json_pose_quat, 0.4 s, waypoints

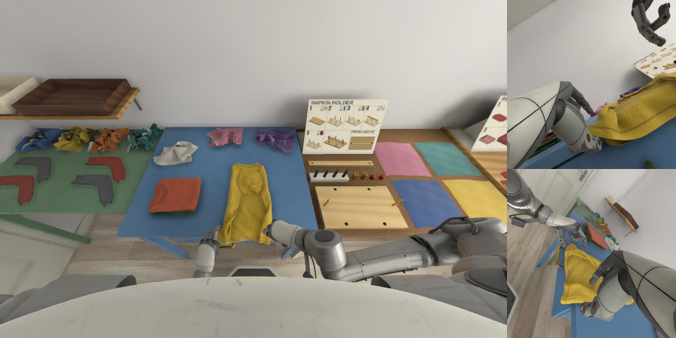R 293 -78 863, 20 7 -98, 45 88 15, 24, tips 14 23 134, 17 79 135, 6 47 80, -11 43 71. L 322 146 791, 81 -14 -57, -58 0 -82, 31, tips 13 -18 134, 16 -83 135, 7 -47 81, -11 -43 72. Base. Head 0 54. Camera 125 -1 1530, 59 0 -81, 0 -100 0
{"right": {"position": [0.293, -0.078, 0.863], "rotation": [0.089, 0.237, 0.966, 0.057], "gripper": 0.024, "thumb": [0.014, 0.023, 0.134], "index": [0.017, 0.079, 0.135], "middle": [0.006, 0.047, 0.080], "ring": [-0.011, 0.043, 0.071]}, "left": {"position": [0.322, 0.146, 0.791], "rotation": [0.281, -0.605, 0.648, -0.368], "gripper": 0.031, "thumb": [0.013, -0.018, 0.134], "index": [0.016, -0.083, 0.135], "middle": [0.007, -0.047, 0.081], "ring": [-0.011, -0.043, 0.072]}, "base": [0.000, 0.000, 0.000], "head": [0.001, 0.943]}

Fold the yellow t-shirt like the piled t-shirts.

{"right": {"index": [0.017, 0.078, 0.135], "middle": [0.006, 0.047, 0.079]}, "left": {"position": [0.319, 0.146, 0.792], "gripper": 0.020, "thumb": [0.014, -0.024, 0.134], "index": [0.017, -0.077, 0.135], "middle": [0.007, -0.047, 0.079], "ring": [-0.011, -0.043, 0.070]}}
